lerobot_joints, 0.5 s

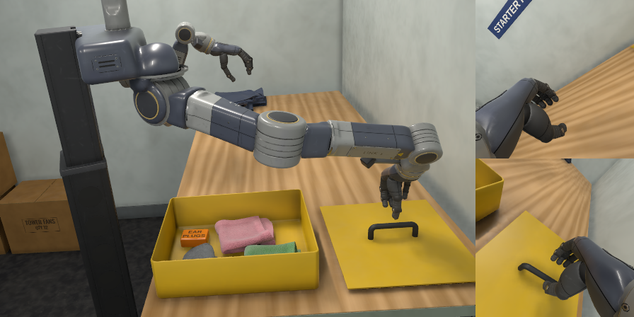R joints 52 80 -93 37 124 -78 -92, 567 -397 95, 0 0 -100, 35 94 0, 42, tips 15 18 125, 21 75 126, 4 75 125, -13 76 122, -28 78 109. L joints 61 52 -29 123 60 -99 5, 449 285 330, 33 -8 -94, -91 24 -34, 46, tips 15 -16 124, 21 -77 126, 4 -78 126, -13 -78 121, -28 -80 109. Torso joints 589. Base. Camera -75 -1170 639, 29 88 -38, 93 -35 -8
{"right_j1.pos": 51.6, "right_j2.pos": 79.6, "right_j3.pos": -93.1, "right_j4.pos": 36.7, "right_j5.pos": 123.8, "right_j6.pos": -78.1, "right_j7.pos": -91.7, "right_grip.pos": 44, "right_thumb_x.pos": 15.1, "right_thumb_y.pos": 17.8, "right_thumb_z.pos": 124.5, "right_index_x.pos": 20.8, "right_index_y.pos": 75.1, "right_index_z.pos": 125.8, "right_middle_x.pos": 4.1, "right_middle_y.pos": 75.3, "right_middle_z.pos": 125.1, "right_ring_x.pos": -12.6, "right_ring_y.pos": 76.2, "right_ring_z.pos": 121.7, "right_little_x.pos": -27.5, "right_little_y.pos": 78.2, "right_little_z.pos": 109.4, "left_j1.pos": 61.0, "left_j2.pos": 52.2, "left_j3.pos": -29.4, "left_j4.pos": 122.8, "left_j5.pos": 60.0, "left_j6.pos": -99.2, "left_j7.pos": 4.6, "left_grip.pos": 48, "left_thumb_x.pos": 14.5, "left_thumb_y.pos": -16.5, "left_thumb_z.pos": 124.1, "left_index_x.pos": 21.5, "left_index_y.pos": -76.7, "left_index_z.pos": 125.5, "left_middle_x.pos": 4.1, "left_middle_y.pos": -77.7, "left_middle_z.pos": 125.5, "left_ring_x.pos": -12.9, "left_ring_y.pos": -77.9, "left_ring_z.pos": 121.5, "left_little_x.pos": -27.7, "left_little_y.pos": -80.0, "left_little_z.pos": 109.5, "t1.pos": 588.7, "forward.pos": 0.0, "left.pos": 0.0, "turn_left.pos": 0.0}

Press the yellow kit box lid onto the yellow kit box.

{"right_j1.pos": 49.8, "right_j2.pos": 77.5, "right_j3.pos": -92.4, "right_j4.pos": 31.7, "right_j5.pos": 123.2, "right_j6.pos": -78.4, "right_j7.pos": -94.7, "right_grip.pos": 42, "right_thumb_x.pos": 15.0, "right_thumb_y.pos": 18.1, "right_thumb_z.pos": 124.5, "right_index_x.pos": 20.9, "right_index_y.pos": 74.4, "right_index_z.pos": 125.8, "right_middle_x.pos": 3.6, "right_middle_y.pos": 75.6, "right_middle_z.pos": 125.2, "right_ring_x.pos": -12.6, "right_ring_y.pos": 74.3, "right_ring_z.pos": 121.7, "right_little_x.pos": -27.6, "right_little_y.pos": 76.4, "right_little_z.pos": 109.4, "left_j1.pos": 61.0, "left_j2.pos": 52.2, "left_j3.pos": -29.4, "left_j4.pos": 122.8, "left_j5.pos": 60.0, "left_j6.pos": -99.2, "left_j7.pos": 4.6, "left_grip.pos": 48, "left_thumb_x.pos": 14.7, "left_thumb_y.pos": -16.3, "left_thumb_z.pos": 124.1, "left_index_x.pos": 21.4, "left_index_y.pos": -76.1, "left_index_z.pos": 125.5, "left_middle_x.pos": 4.1, "left_middle_y.pos": -77.7, "left_middle_z.pos": 125.5, "left_ring_x.pos": -12.8, "left_ring_y.pos": -78.1, "left_ring_z.pos": 121.5, "left_little_x.pos": -27.6, "left_little_y.pos": -80.2, "left_little_z.pos": 109.5, "t1.pos": 588.7, "forward.pos": 0.0, "left.pos": 0.1, "turn_left.pos": 0.0}
